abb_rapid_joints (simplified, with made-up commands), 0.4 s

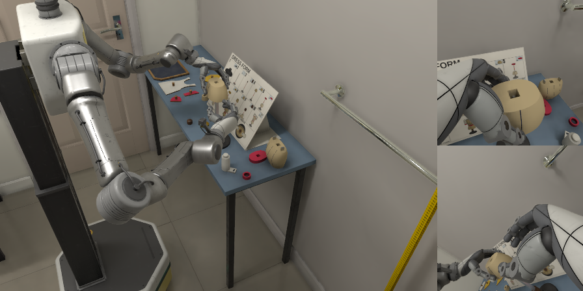R joints -3 67 -33 123 37 14 99, 502 -235 1160, 10 99 -3, 99 -10 4, 37, tips 14 24 134, 26 77 135, 7 77 135, -11 43 71. L joints 29 23 -42 117 20 -73 73, 600 -5 1081, -1 -54 -84, -100 1 0, 77, tips 11 -5 134, 25 -96 136, 6 -99 136, -11 -96 131. Torso joints 911. Base. Camera 33 -1253 1916, 32 70 -64, 90 -43 -1
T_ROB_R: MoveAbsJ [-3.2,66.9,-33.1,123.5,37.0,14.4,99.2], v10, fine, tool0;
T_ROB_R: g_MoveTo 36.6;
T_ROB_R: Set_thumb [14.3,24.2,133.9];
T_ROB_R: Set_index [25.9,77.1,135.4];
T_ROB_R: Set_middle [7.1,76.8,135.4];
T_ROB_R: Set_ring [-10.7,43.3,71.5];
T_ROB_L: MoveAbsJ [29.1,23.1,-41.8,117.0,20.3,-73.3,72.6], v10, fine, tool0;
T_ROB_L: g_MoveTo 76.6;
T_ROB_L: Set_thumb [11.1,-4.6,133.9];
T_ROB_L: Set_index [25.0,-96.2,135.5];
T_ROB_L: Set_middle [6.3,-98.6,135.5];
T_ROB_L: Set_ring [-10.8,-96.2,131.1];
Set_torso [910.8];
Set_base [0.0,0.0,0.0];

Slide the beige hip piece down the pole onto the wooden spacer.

T_ROB_R: g_MoveTo 36.7;
T_ROB_R: Set_thumb [14.5,24.8,133.9];
T_ROB_R: Set_index [25.8,77.4,135.4];
T_ROB_R: Set_ring [-10.6,43.3,71.6];
T_ROB_L: MoveAbsJ [23.0,21.3,-44.3,108.3,15.2,-61.6,69.5], v300, fine, tool0;
T_ROB_L: g_MoveTo 61.7;
T_ROB_L: Set_thumb [11.1,-26.6,132.9];
T_ROB_L: Set_index [24.0,-84.3,135.6];
T_ROB_L: Set_middle [6.3,-93.0,135.4];
T_ROB_L: Set_ring [-10.4,-92.2,131.1];
Set_base [-0.2,0.0,0.0];
